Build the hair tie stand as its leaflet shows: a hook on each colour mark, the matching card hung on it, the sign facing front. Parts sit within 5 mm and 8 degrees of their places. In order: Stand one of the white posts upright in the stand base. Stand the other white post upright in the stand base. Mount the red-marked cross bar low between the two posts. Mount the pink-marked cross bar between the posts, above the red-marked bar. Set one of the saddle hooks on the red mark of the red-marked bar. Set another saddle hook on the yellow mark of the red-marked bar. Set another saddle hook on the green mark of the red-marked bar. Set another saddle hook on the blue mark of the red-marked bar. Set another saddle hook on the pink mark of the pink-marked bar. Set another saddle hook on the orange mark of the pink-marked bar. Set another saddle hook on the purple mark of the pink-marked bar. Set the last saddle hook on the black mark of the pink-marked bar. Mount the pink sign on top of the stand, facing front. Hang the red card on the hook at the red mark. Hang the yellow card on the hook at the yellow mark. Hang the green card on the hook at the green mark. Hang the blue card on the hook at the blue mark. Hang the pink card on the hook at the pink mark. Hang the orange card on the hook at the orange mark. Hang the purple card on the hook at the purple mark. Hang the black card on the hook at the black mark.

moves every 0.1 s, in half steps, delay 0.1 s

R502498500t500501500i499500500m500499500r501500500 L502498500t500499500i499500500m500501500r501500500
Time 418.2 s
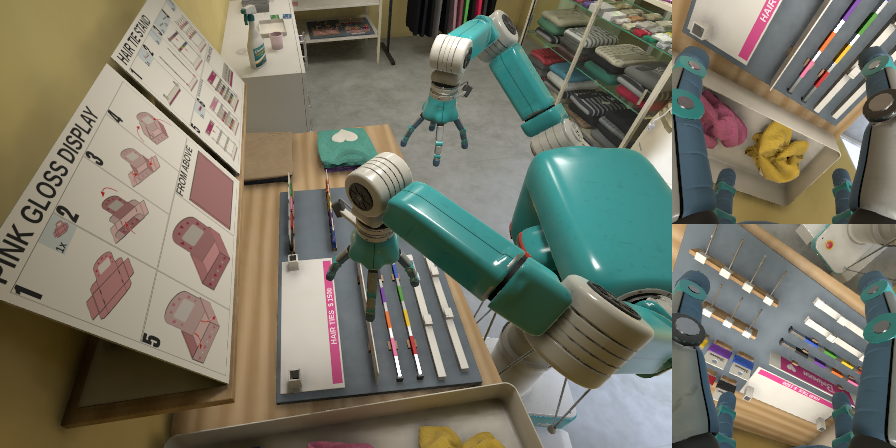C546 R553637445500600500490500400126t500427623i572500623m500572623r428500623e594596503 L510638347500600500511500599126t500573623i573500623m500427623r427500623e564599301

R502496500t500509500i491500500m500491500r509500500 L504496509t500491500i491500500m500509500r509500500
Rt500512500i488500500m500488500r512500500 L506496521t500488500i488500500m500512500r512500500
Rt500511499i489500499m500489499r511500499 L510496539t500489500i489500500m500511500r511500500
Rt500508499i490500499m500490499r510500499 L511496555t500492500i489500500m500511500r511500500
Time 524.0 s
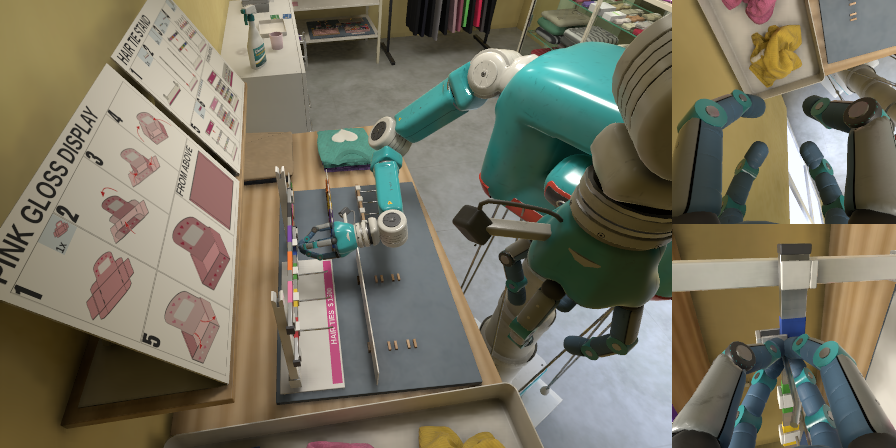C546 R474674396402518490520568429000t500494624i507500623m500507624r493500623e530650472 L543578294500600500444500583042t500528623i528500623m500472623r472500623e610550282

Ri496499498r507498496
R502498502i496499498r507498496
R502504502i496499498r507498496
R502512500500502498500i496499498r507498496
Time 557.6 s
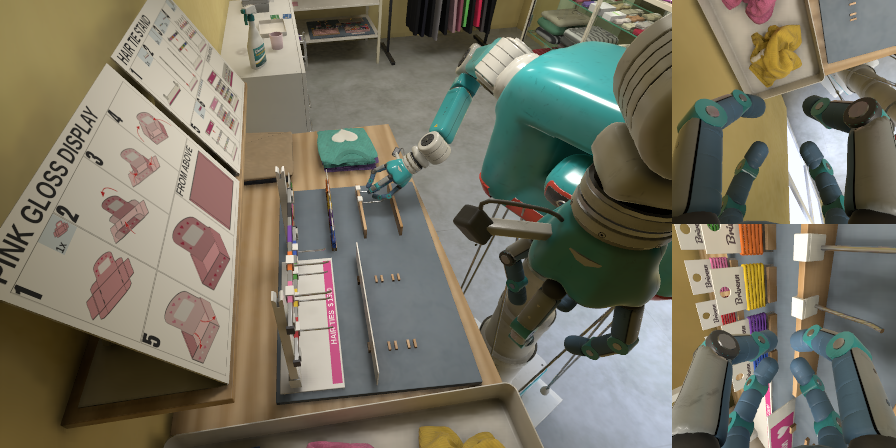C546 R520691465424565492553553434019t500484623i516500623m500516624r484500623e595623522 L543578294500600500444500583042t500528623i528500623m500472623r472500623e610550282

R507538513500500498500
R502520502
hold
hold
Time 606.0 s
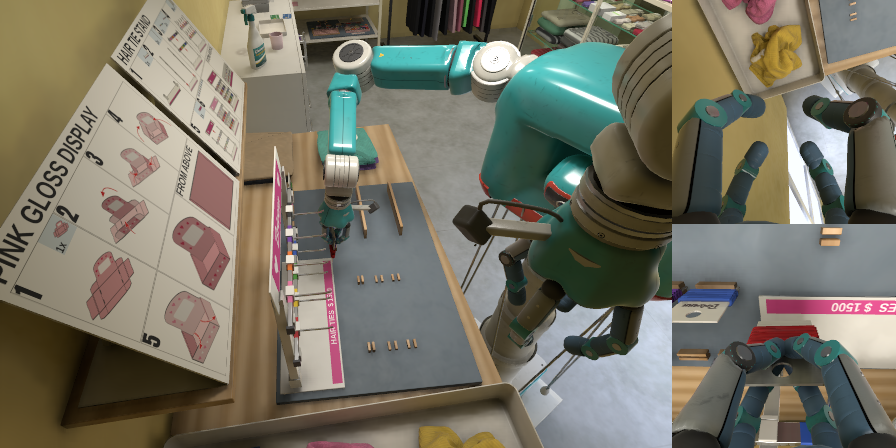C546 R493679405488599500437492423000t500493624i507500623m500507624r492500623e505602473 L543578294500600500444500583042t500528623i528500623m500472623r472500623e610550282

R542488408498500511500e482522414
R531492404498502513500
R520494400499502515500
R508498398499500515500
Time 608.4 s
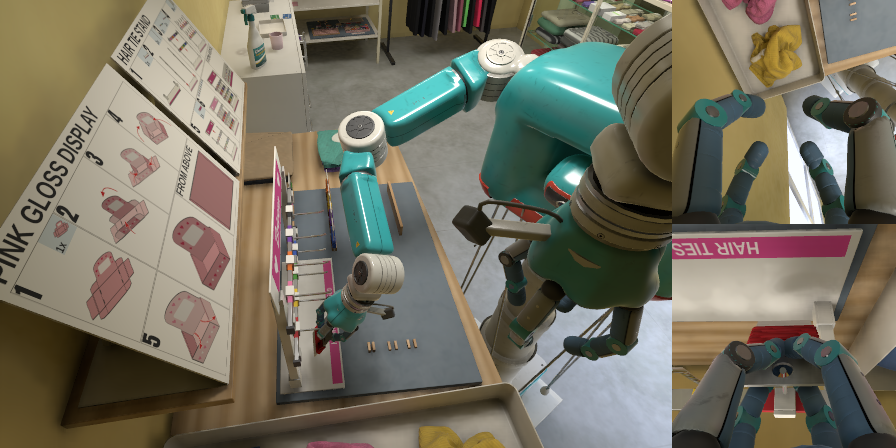C546 R488682345454589497443467425000t500494623i507500623m500507624r492500623e508614416 L543578294500600500444500583042t500528623i528500623m500472623r472500623e610550282

R485496499497500517500i484499490r516499490
R485496499497500517500i484499490r516499490
R488498500499500515500i484499490r516499490
R490498500498500513500i484499490r516499490
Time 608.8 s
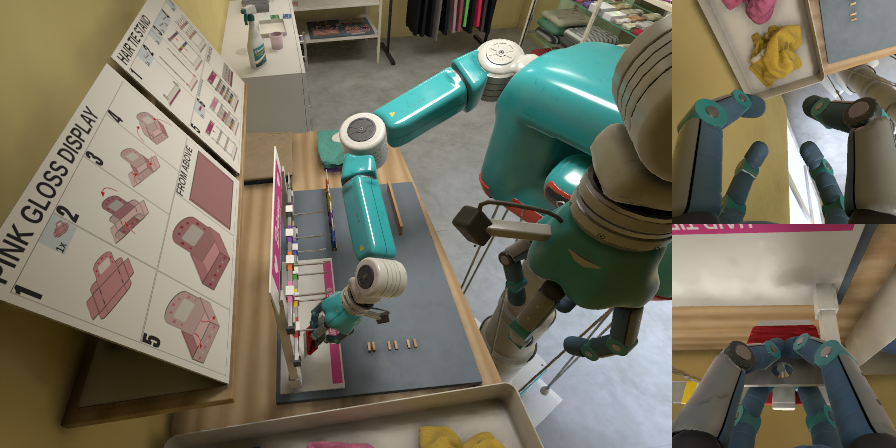C546 R484682344444583495447460425000t500494623i507500623m500507624r492500623e509614415 L543578294500600500444500583042t500528623i528500623m500472623r472500623e610550282

R496496501i484499490r516499490
Ri484499490r516499490
Ri484499490r516499490
Ri484499490r516499490
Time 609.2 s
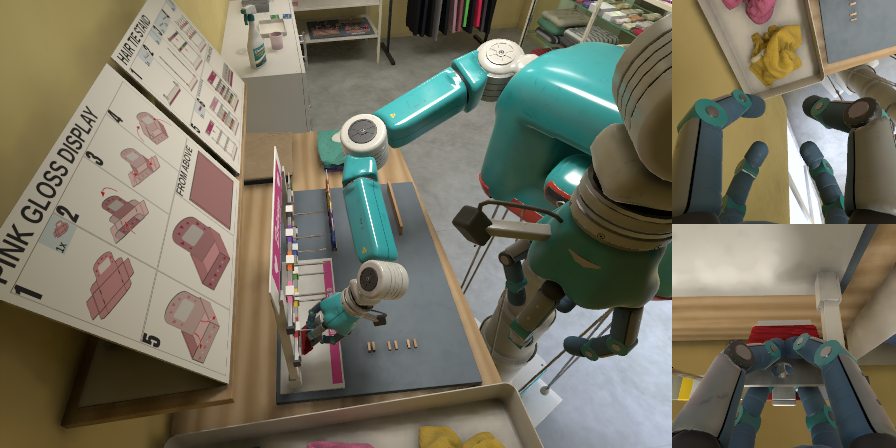C546 R483682344440580495449457426000t500494623i507500623m500507624r492500623e509614415 L543578294500600500444500583042t500528623i528500623m500472623r472500623e610550282

Rt500510495i488499493m500487493r512499493
Rt500503498i496500498m500495498r504500498
Rt500499500i501500500m500501500r499500500
Rt500498500i502500500m500502500r498500500
Rt500497499i503500499m500503499r497500499
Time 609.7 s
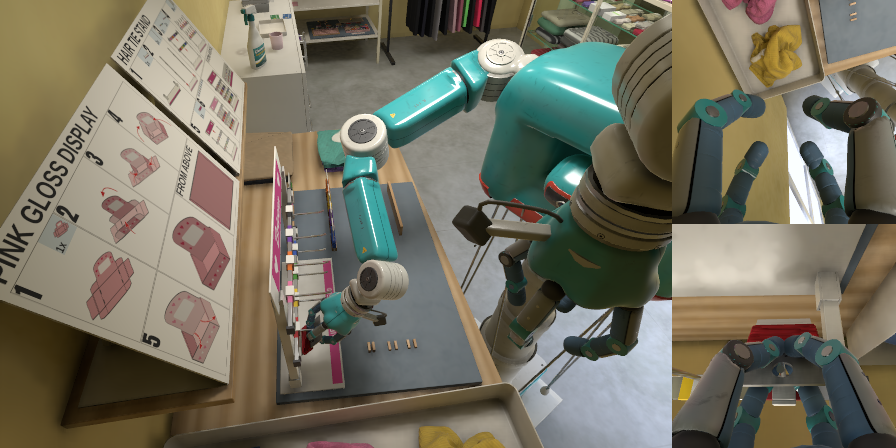C546 R483682344440580495449457426004t500492624i509500623m500509624r491500624e509614415 L543578294500600500444500583042t500528623i528500623m500472623r472500623e610550282

Rt500496499i504500499m500504499r496500499
Rt500488499i512500500m500512499r488500500
Rr490500501
Rt500494500i506500501m500507500r494500500
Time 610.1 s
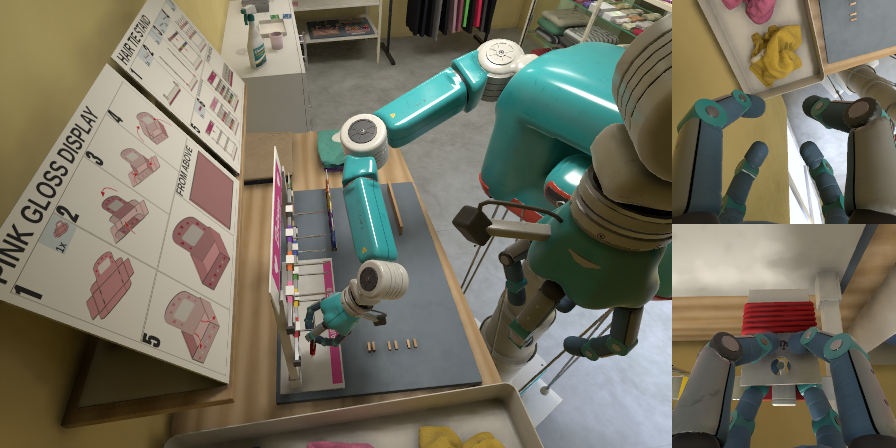C546 R483682344440580495449457426019t500484623i516500623m500516623r484500623e509614415 L543578294500600500444500583042t500528623i528500623m500472623r472500623e610550282

hold
hold
hold
hold
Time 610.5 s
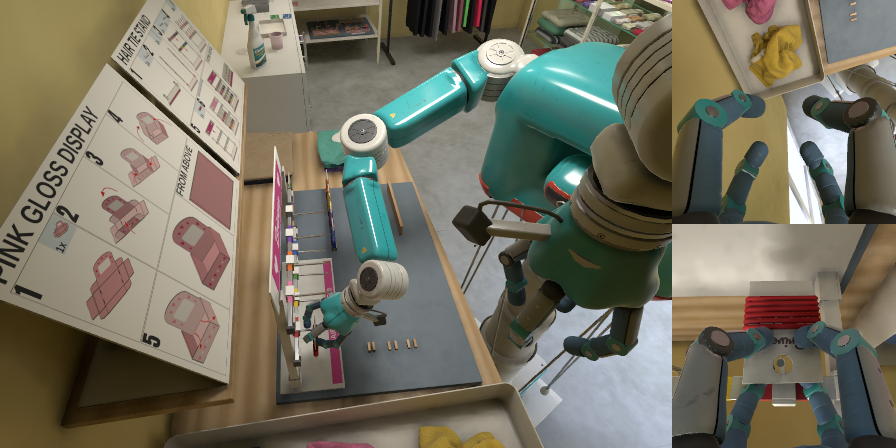C546 R483682344440580495449457426027t500480623i520500623m500520623r480500623e509614415 L543578294500600500444500583042t500528623i528500623m500472623r472500623e610550282

R506484501t500495500i505500500m500505500r495500500
R513468502
R524454505
R533450514
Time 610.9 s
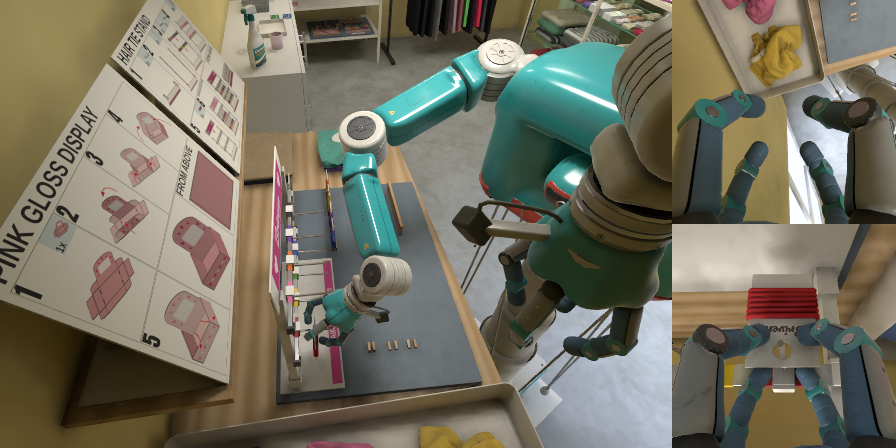C546 R484677344440580495449457426034t500476623i523500623m500524623r476500623e509613415 L543578294500600500444500583042t500528623i528500623m500472623r472500623e610550282

R537462543501500496500e481476535
R536480576500500492500e473480567
R532494596502500487500
R527502603502500487500
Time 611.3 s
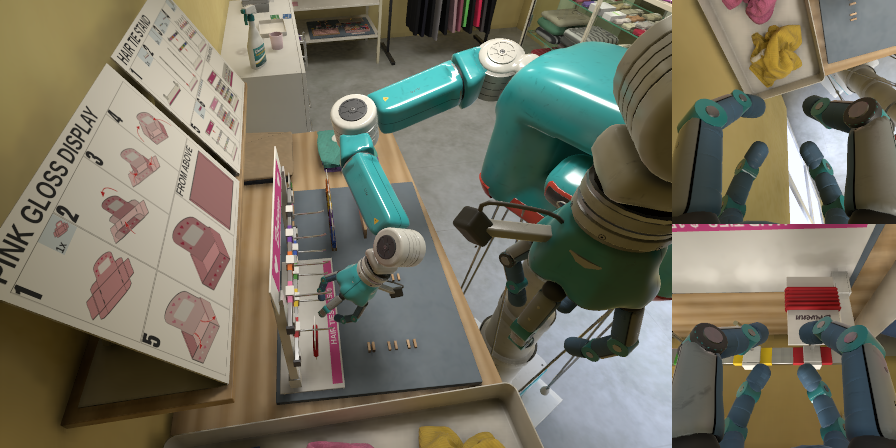C546 R492671356443582495448459425036t500475623i525500623m500525623r475500623e504608424 L543578294500600500444500583042t500528623i528500623m500472623r472500623e610550282

R523502603501500485500
R519502602501500485500
R513500603503500485500
R508502607503500483500e502472602
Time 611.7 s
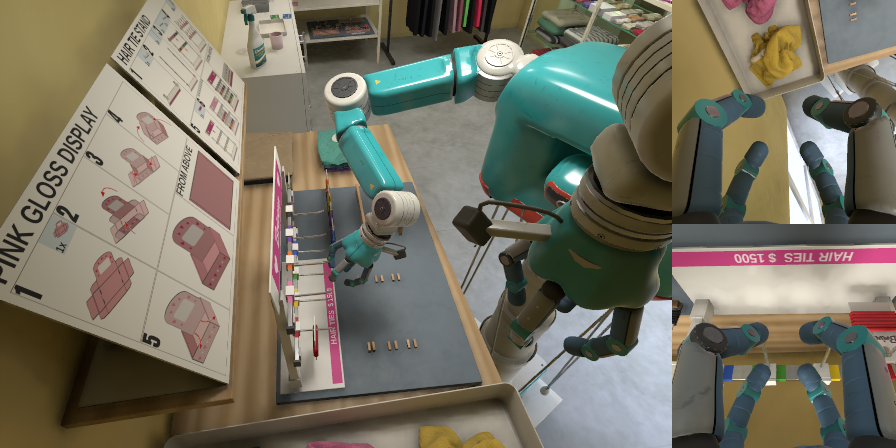C546 R497672378452588495444465425036t500475623i525500623m500525623r475500623e501607444 L543578294500600500444500583042t500528623i528500623m500472623r472500623e610550282

R501500606503500483500e509464604
R499500606503500483500e519464600
R495500605503500483500e525458603
R489500604501500484500
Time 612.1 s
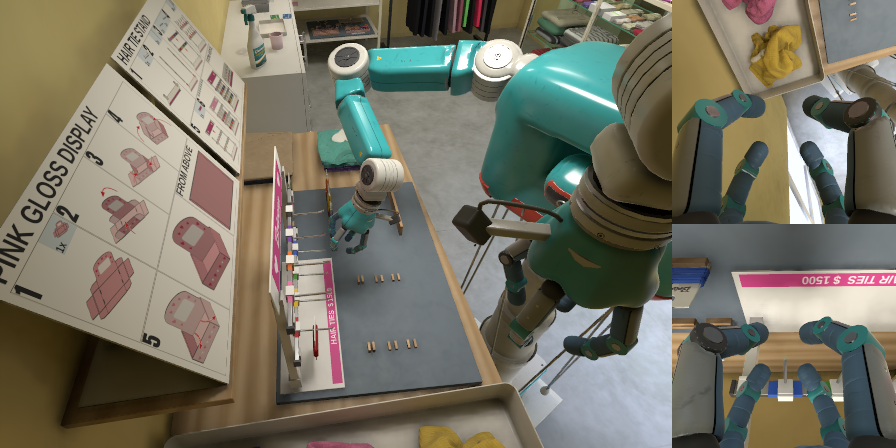C546 R497673401464593497440474424036t500475623i525500623m500525623r475500623e503600467 L543578294500600500444500583042t500528623i528500623m500472623r472500623e610550282

R485500605500500482500
R481498604502500481500
R481498604502498481500
R481500604503498483500
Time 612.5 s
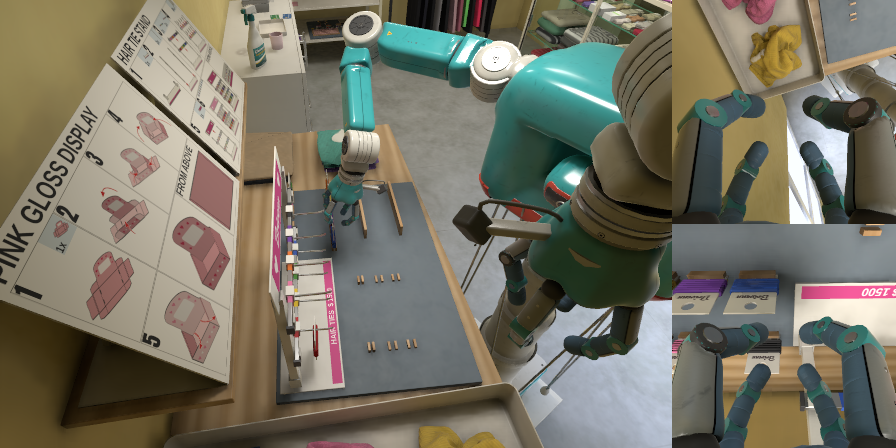C546 R494673424476597498438483424036t500475623i525500623m500525623r475500623e511590487 L543578294500600500444500583042t500528623i528500623m500472623r472500623e610550282

R479500604503500483500
R479500604502500481500
R482500604500500482500
R486504603501500484500
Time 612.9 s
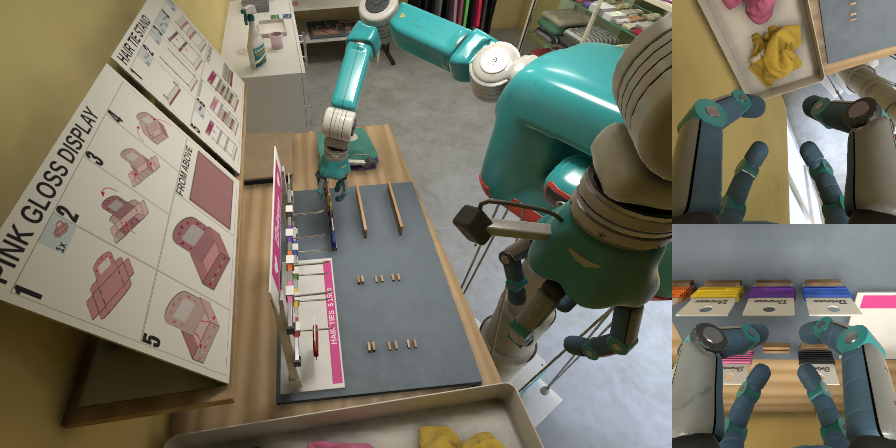C546 R489674446490599499436493423036t500475623i525500623m500525623r475500623e522581499 L543578294500600500444500583042t500528623i528500623m500472623r472500623e610550282

R488518592501498485500
R491532575502498489500
R495538544501500494500
R500536518
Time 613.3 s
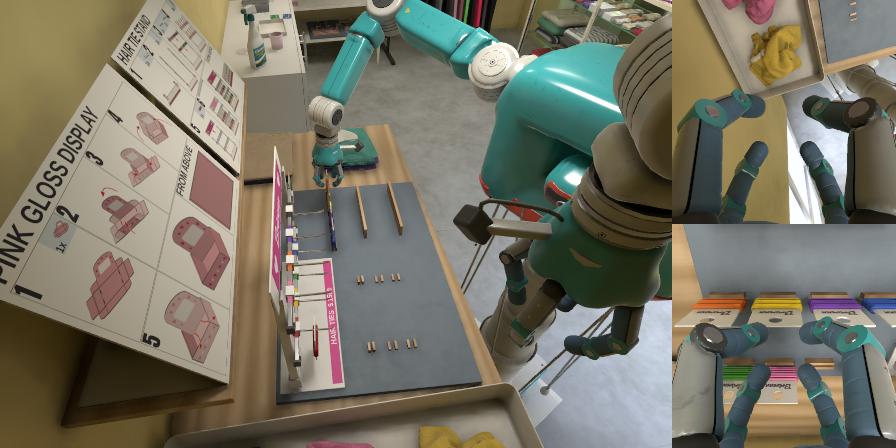C546 R487679464499600500436499423036t500475623i525500623m500525623r475500623e527578503 L543578294500600500444500583042t500528623i528500623m500472623r472500623e610550282

R501522504
hold
hold
R502496500
R502498500t500504500i495500500m500496500r503500500
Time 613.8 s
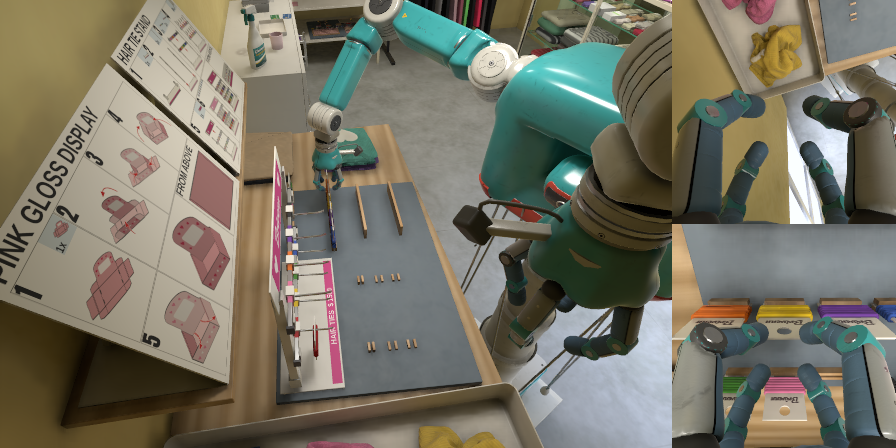C546 R487683465500600499436499423036t500475623i525500623m500525623r475500623e525581502 L543578294500600500444500583042t500528623i528500623m500472623r472500623e610550282

R502512500502498500500t500505500m500495500r504500500
R502528500t500505500i494500500m500495500r504500500
R502542500t500504500m500495500r504500500
R502546502t500501500i498500499m500498499r501500500e478526482
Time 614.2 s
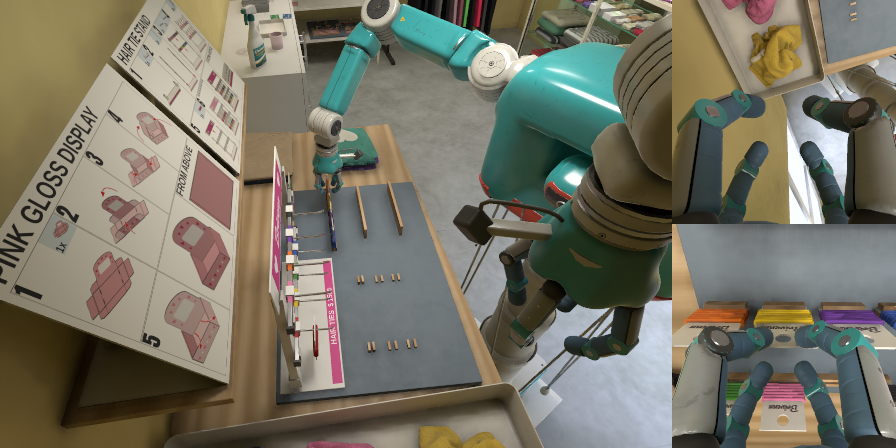C546 R487688465500600500437500423027t500480623i520500624m500520623r479500623e524583502 L543578294500600500444500583042t500528623i528500623m500472623r472500623e610550282

R502540502t500504498i493500497m500493497r506500498e483522485
R500528500500500500500t500501500i499500500m500499500r502500500
R502516502t500503499i496500499m500496499r504500499
Rt500506498i492500497m500492497r508500497
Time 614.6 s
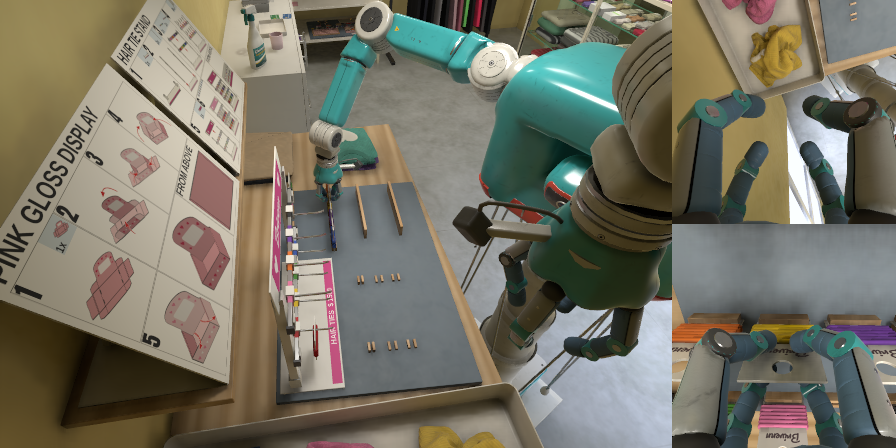C546 R487696465500600500437501423020t500483622i516500622m500516622r482500622e521588499 L543578294500600500444500583042t500528623i528500623m500472623r472500623e610550282

Rt500499501i502500501m500501501r500500501
Rm500504502
Rt500500501i500500502m500501502r499500502
Rt500504501m500497501r503500501
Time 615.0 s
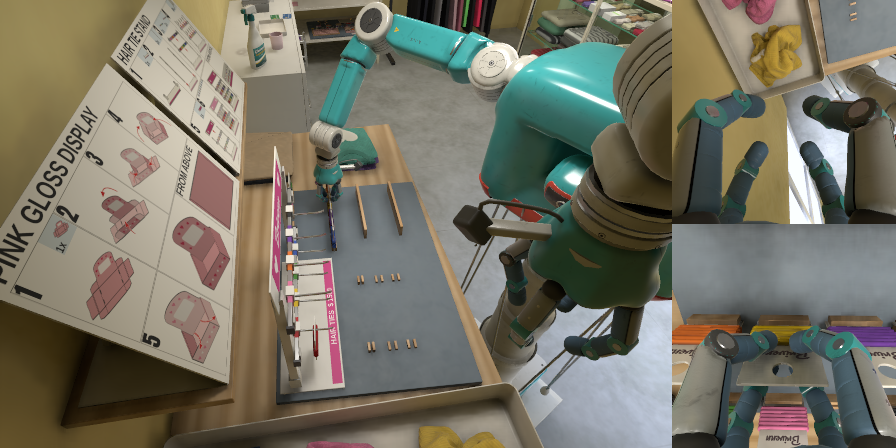C546 R487696465500600500437500423019t500483623i516500623m500516623r484500623e520588499 L543578294500600500444500583042t500528623i528500623m500472623r472500623e610550282

Rt500505500i495500500r504500500
Rt500505500i495500500m500495500r505500500
Rt500505500i495500500m500495500r505500500
Rt500505500i495500500m500495500r505500500
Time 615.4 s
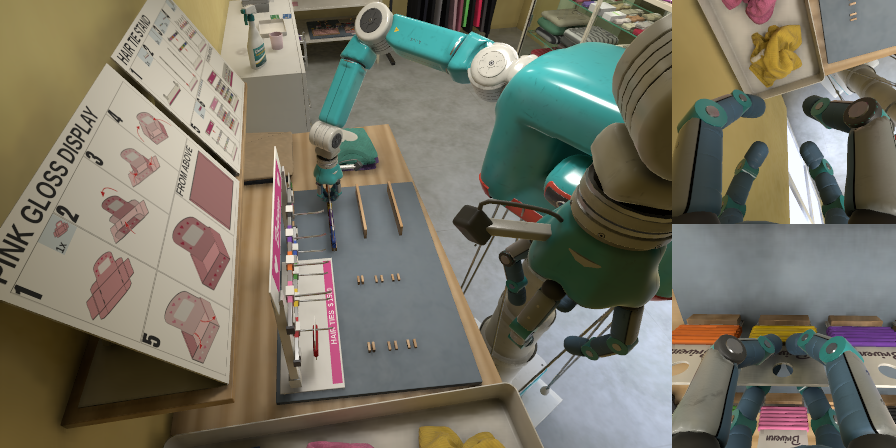C546 R487696465500600500437500423009t500489623i511500623m500511623r488500623e520588499 L543578294500600500444500583042t500528623i528500623m500472623r472500623e610550282

Rt500505500i494500500m500495500r506500500
Rt500501499i497500499m500497499r502500499
Rt500505497i491500495m500491495r508500495
Rt500510494i486500490m500485491r514500491
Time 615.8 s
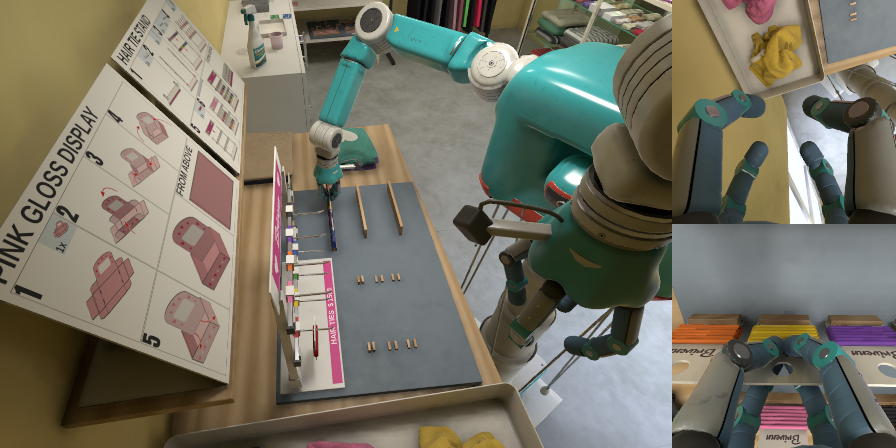C546 R487696465500600500437500423005t500491624i508500624m500509624r490500624e520588499 L543578294500600500444500583042t500528623i528500623m500472623r472500623e610550282

Rt500512493i483500489m500483489r516500490
hold
Rm500485490
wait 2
R500486500
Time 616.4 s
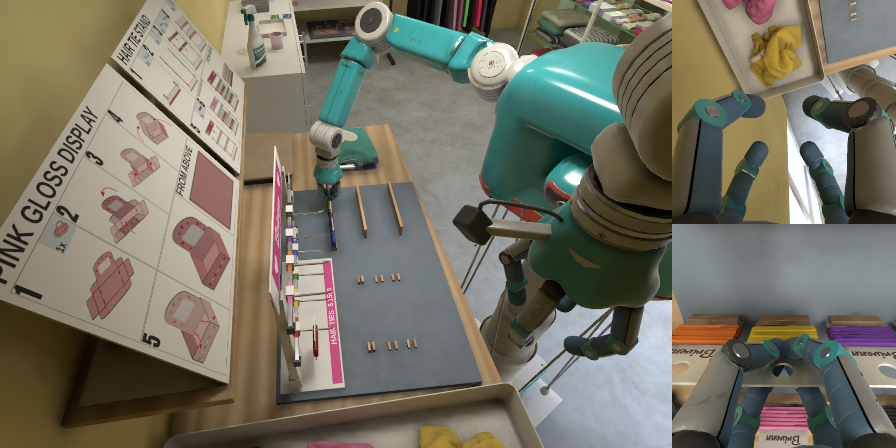C546 R487696465500600500437500423001t500493623i507500623m500508623r492500622e520588499 L543578294500600500444500583042t500528623i528500623m500472623r472500623e610550282

R500472500
R502462500
R502460500
R500464502
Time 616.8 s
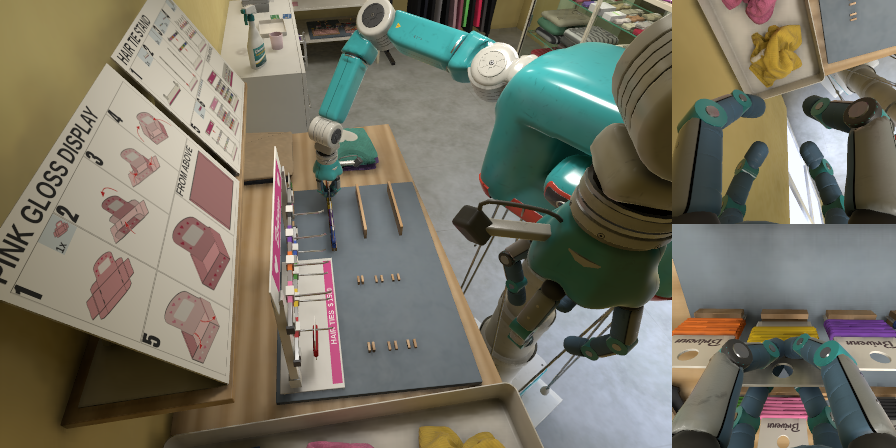C546 R487692465500600500437500423001t500493623i507500623m500508623r492500622e522585500 L543578294500600500444500583042t500528623i528500623m500472623r472500623e610550282

R502472500
R502484500
hold
hold
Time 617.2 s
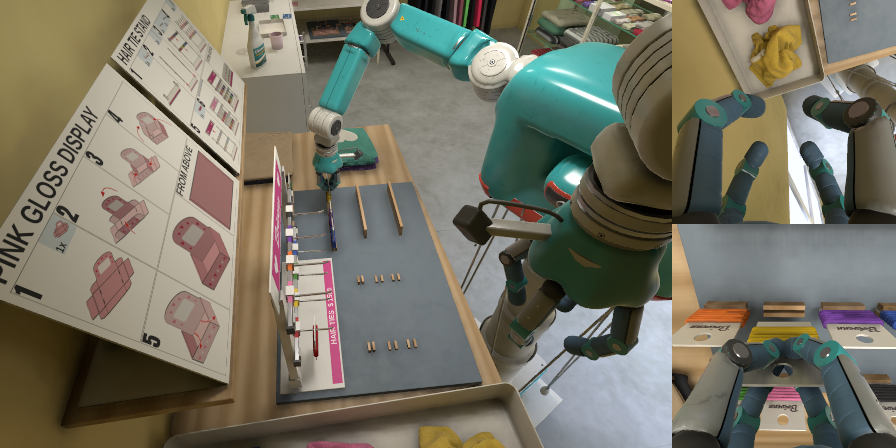C546 R487686465500600501437500423001t500493623i507500623m500508623r492500622e524582501 L543578294500600500444500583042t500528623i528500623m500472623r472500623e610550282

R520502496
R542506485498500502500
R561508467499500504500
R568510445499500506500
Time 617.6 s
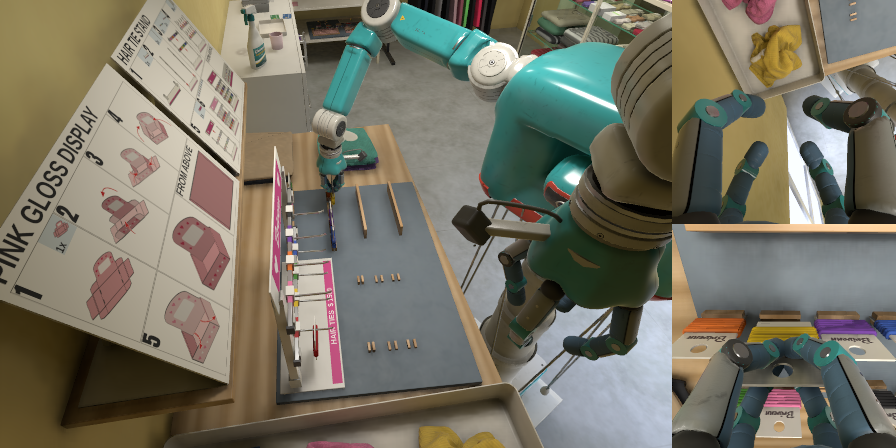C546 R491687463500600500437500423001t500493623i507500623m500508623r492500622e524582502 L543578294500600500444500583042t500528623i528500623m500472623r472500623e610550282

R553504420500500508500
R529498402500500508500
R510492392500500508500
R502490389498500511500
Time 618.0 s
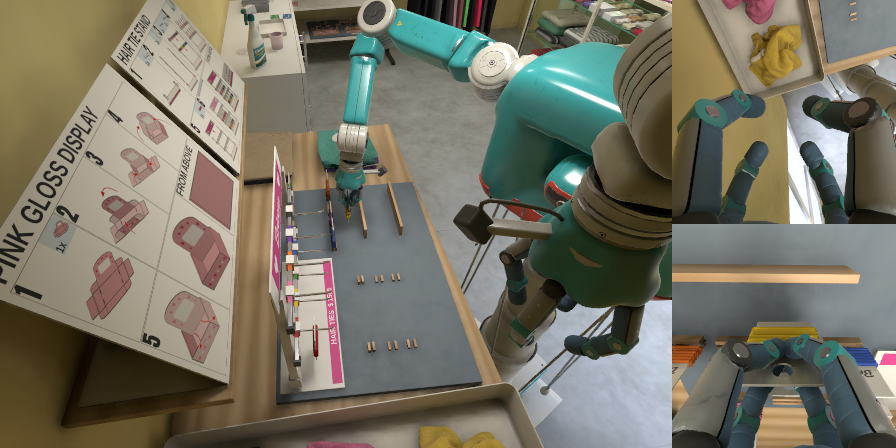C546 R502688447494600500437496422001t500493623i507500623m500508622r492500622e521586499 L543578294500600500444500583042t500528623i528500623m500472623r472500623e610550282

R494488393498500511500e452538436
R492486393500500508500m501486491r514499491e453534428
R490484392500500510500
R490484392498500511500
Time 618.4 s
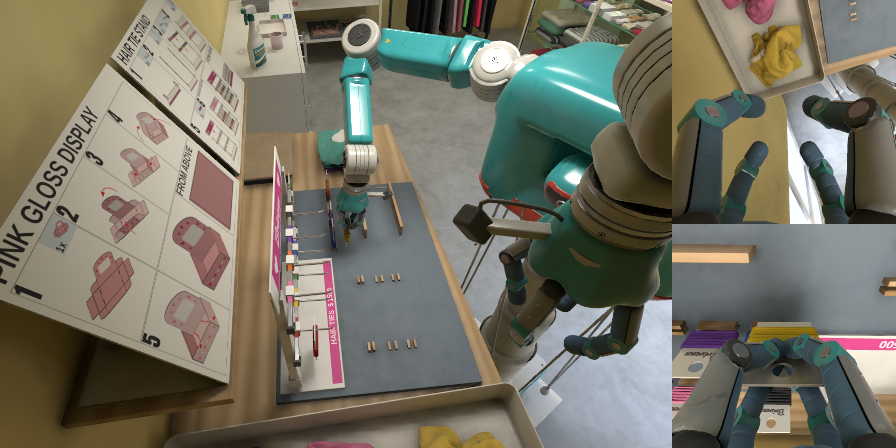C546 R501686424488599499438491422001t500493623i507500623m500508622r492500622e510595486 L543578294500600500444500583042t500528623i528500623m500472623r472500623e610550282

R490484392498498511500i484499489m501486491r513499492
R494484393498498513500
R498486392498500513500
R500486392498500513500
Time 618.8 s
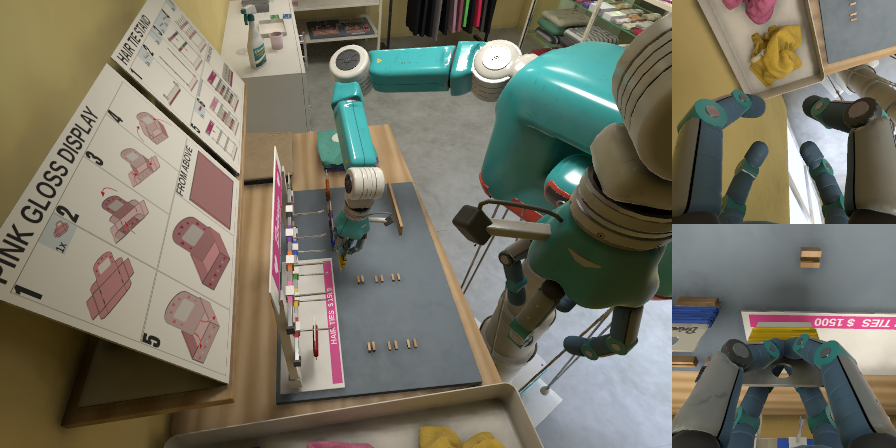C546 R499683400479598498439486422001t500493623i507500623m500508622r492500622e503603467 L543578294500600500444500583042t500528623i528500623m500472623r472500623e610550282

R507484392498498513500
R511486396499498515500e497514395
R508490400499500516500
R498494411497500517500
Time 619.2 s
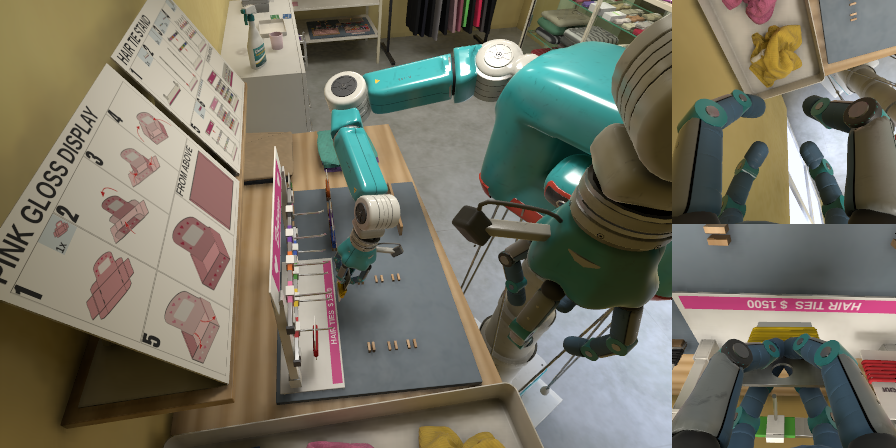C546 R499681376470595497441480422001t500493623i507500622m500508622r492500622e501608445 L543578294500600500444500583042t500528623i528500623m500472623r472500623e610550282

R482500442497500513500
R472504475498500511500
R480504494
R494500501
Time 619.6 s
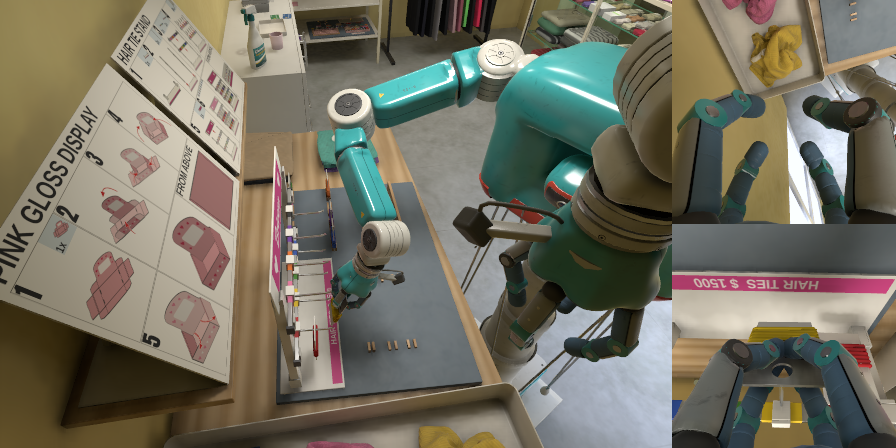C546 R496681363461592497443473422001t500493623i507500622m500508622r492500622e503610432 L543578294500600500444500583042t500528623i528500623m500472623r472500623e610550282

hold
hold
R488498500
R476498501502500500500
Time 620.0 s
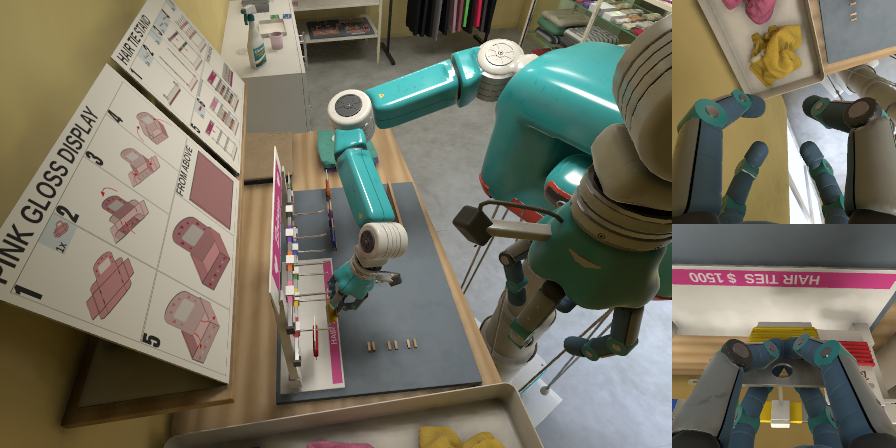C546 R495682363460592496444472422001t500493623i507500622m500508622r492500622e503610432 L543578294500600500444500583042t500528623i528500623m500472623r472500623e610550282

R471498500502500502500
R475498499501500504500
R479500498499500506500
R482502500498500511500t500511493i484499490m501486492r513499493
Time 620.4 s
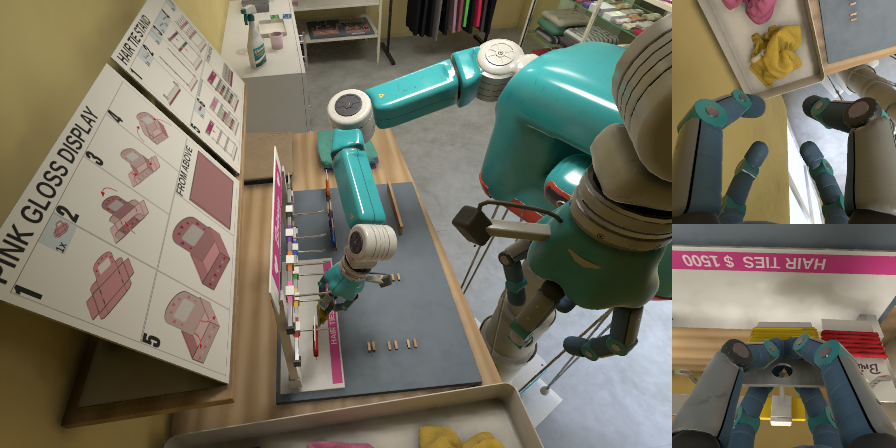C546 R489682362459591497444472422001t500493623i507500622m500508622r492500622e503610432 L543578294500600500444500583042t500528623i528500623m500472623r472500623e610550282

R484500499499500515500
R485498499497500517500
R485496499497500517500i484499490m501486491r513499492
R486496501497500517500i484499490m501486491r513499492
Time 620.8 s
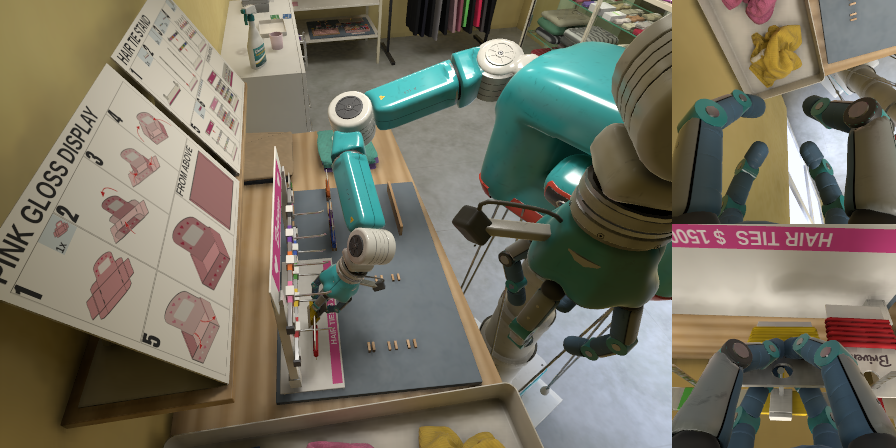C546 R484683362450587496447466422001t500493623i507500622m500508623r492500623e503611431 L543578294500600500444500583042t500528623i528500623m500472623r472500623e610550282

R486496501499500515500i484499490m501486491r513499492
R490496500498500513500i484499490m501486492r513499492
hold
Ri484499490m501486492r513499493
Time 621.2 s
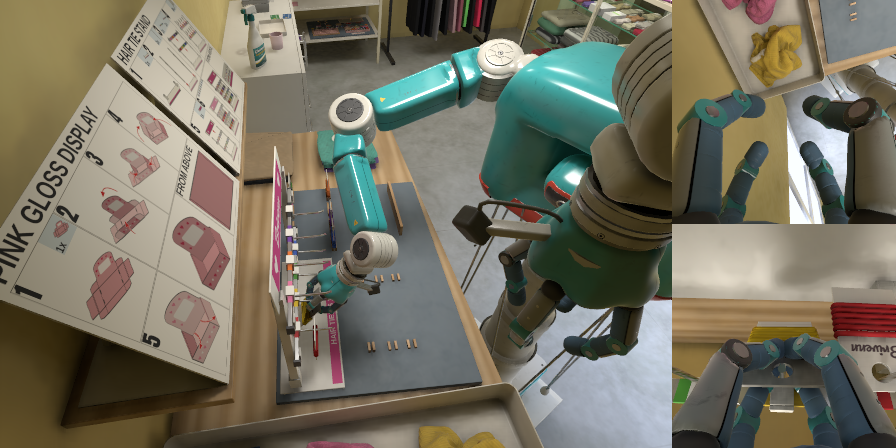C546 R481682362441581495451460423001t500493623i507500622m500508622r492500622e503611431 L543578294500600500444500583042t500528623i528500623m500472623r472500623e610550282

Ri484499490m501486491r513499492
Ri484499490m501486491r513499492
Rt500508495i488499493m501489494r510499495
Rt500503498i496500498m500496498r503500498
Rt500499500i501500500m500501500r499500500
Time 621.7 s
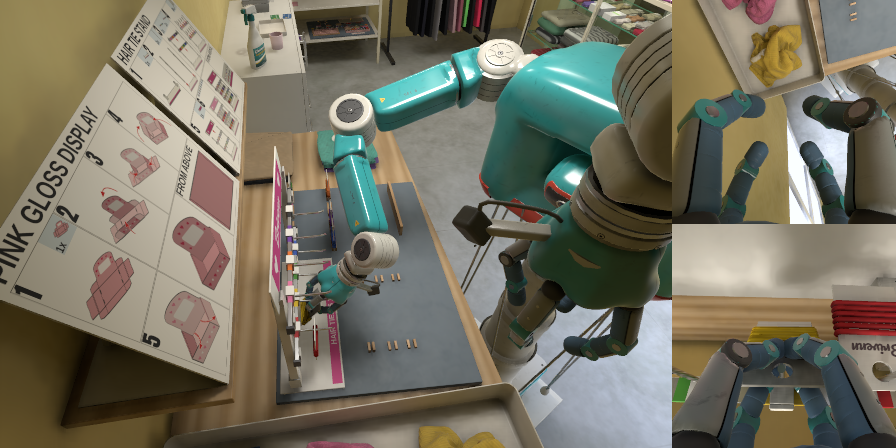C546 R481682362441580495451459423002t500493623i507500623m500508623r492500623e503612431 L543578294500600500444500583042t500528623i528500623m500472623r472500623e610550282

Rt500498500i502500500m500502500r498500500
Rt500497500i503500500m500503500r497500500
Rt500496500i504500500m500504500r496500500
Rt500489500i511500500m500511500r489500500
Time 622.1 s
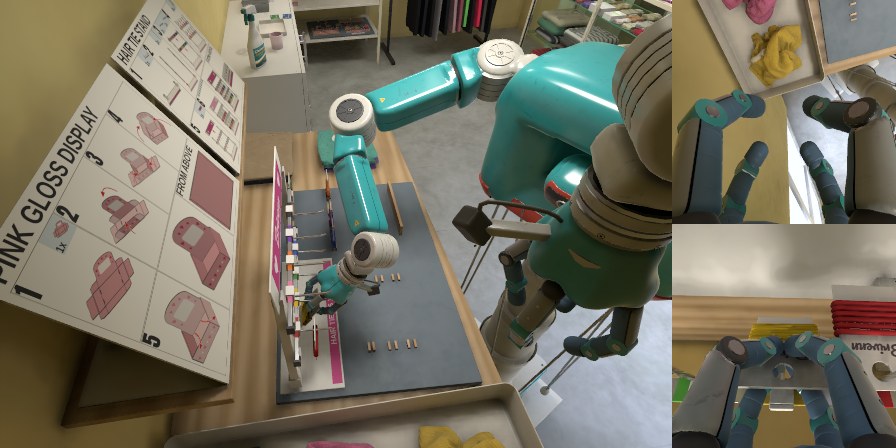C546 R481682362441580495451459423008t500490623i510500623m500511623r489500623e503612431 L543578294500600500444500583042t500528623i528500623m500472623r472500623e610550282

Rt500491500m500509500r491500500
Ri507500500m500506500r494500500
hold
hold
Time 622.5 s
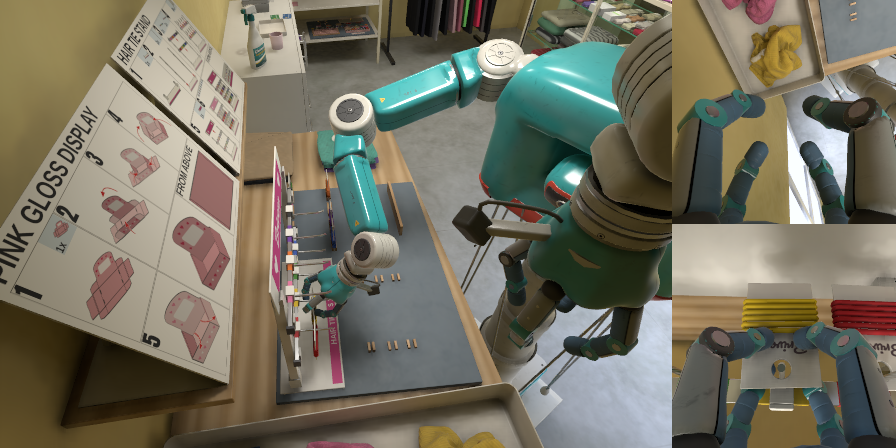C546 R481682362441580495451459423026t500480623i519500623m500519623r481500623e503612431 L543578294500600500444500583042t500528623i528500623m500472623r472500623e610550282

hold
hold
hold
R506482501t500495500i505500500m500505500r495500500
